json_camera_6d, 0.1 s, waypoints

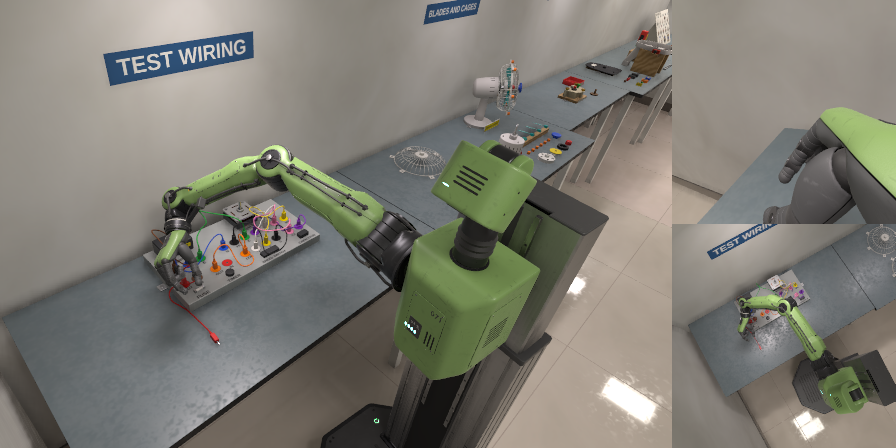R -349 146 1076, 51 86 6, -54 37 -75, 14, tips 15 26 125, 15 68 125, 7 43 74, -10 40 66. Base. Camera 957, 9 -79 -61
{"arm": {"position": [-0.349, 0.146, 1.076], "rotation": [0.667, -0.355, -0.655, -0.543, 0.372, -0.753], "gripper": 0.014, "thumb": [0.015, 0.026, 0.125], "index": [0.015, 0.068, 0.125], "middle": [0.007, 0.043, 0.074], "ring": [-0.010, 0.040, 0.066]}, "base": [0.000, 0.000, 0.000]}

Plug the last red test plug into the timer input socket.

{"arm": {"position": [-0.343, 0.186, 1.109], "rotation": [0.620, -0.294, -0.728, -0.602, 0.417, -0.681], "gripper": 0.014, "thumb": [0.016, 0.026, 0.124], "index": [0.015, 0.067, 0.125], "middle": [0.006, 0.043, 0.074], "ring": [-0.010, 0.040, 0.066]}, "base": [0.000, 0.000, 0.001]}
